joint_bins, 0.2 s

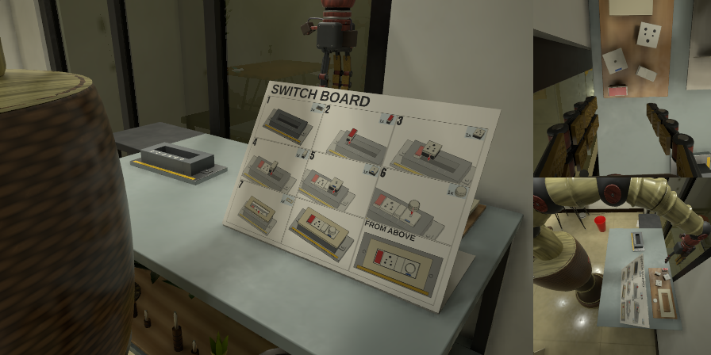R joints 13 59 16 47 0 59 90, 803 -182 191, -3 0 -100, -97 22 3, 66. Torso joints 372. Base. Camera -180 -470 399, 84 40 -37, 42 -91 0

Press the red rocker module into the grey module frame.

127 148 126 114 128 124 129 128 128 128 128 128
